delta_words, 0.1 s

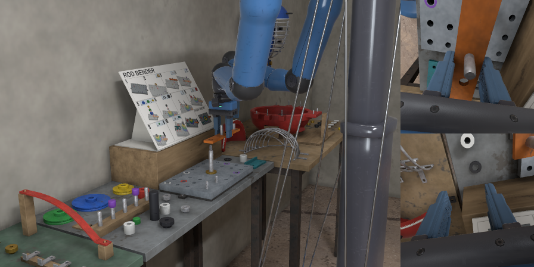R 120 364 1803, 0 100 0, -51 0 -86, 48. L 75 394 1630, 0 100 0, -86 0 51, 36. Base. Camera 546, -1 23 97, 100 2 0

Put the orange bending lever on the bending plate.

R right 0 L left 1 down 3 away 1 close 36 B500500500
